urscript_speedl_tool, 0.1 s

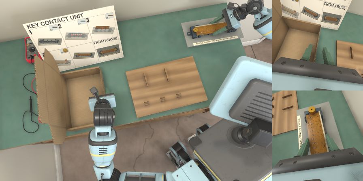R 431 939 587, -64 76 -12, -19 -1 98, 53. L -154 905 223, -16 72 67, 98 4 20, 36. Base. Camera 1049, 1 97 24, 100 -1 0

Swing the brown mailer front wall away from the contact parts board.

speedl(in_tool([-0.039, 0.073, 0.112, 0.00, 0.00, 0.00]), a=5) # right
rq_move(156) # right
speedl(in_tool([0.000, 0.000, 0.000, 0.00, 0.00, 0.00]), a=5) # left
rq_move(172) # left
set_base([0.000, 0.000, 0.00])
